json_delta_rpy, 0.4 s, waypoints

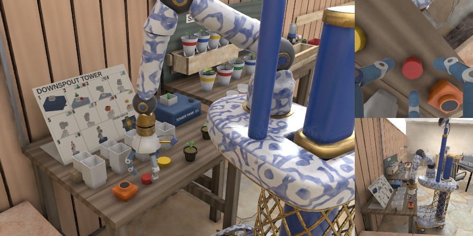R 217 358 47, 0 0 -100, -53 85 0, 68, tips 0 -42 146, 37 21 146, -36 21 147. Base. Camera -640 733 710, 78 -44 -45, -49 -87 0

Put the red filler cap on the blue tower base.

{"arm": {"position": {"x": 0.9, "y": -0.4, "z": -6.3}, "rotation": {"roll": 0.1, "pitch": 0.0, "yaw": 0.0}, "grip": 0.40, "thumb": {"thumb_x": 0.0, "thumb_y": 8.0, "thumb_z": 0.0}, "index": {"index_x": -7.0, "index_y": -4.0, "index_z": 0.0}, "middle": {"middle_x": 7.0, "middle_y": -4.0, "middle_z": 0.0}}}
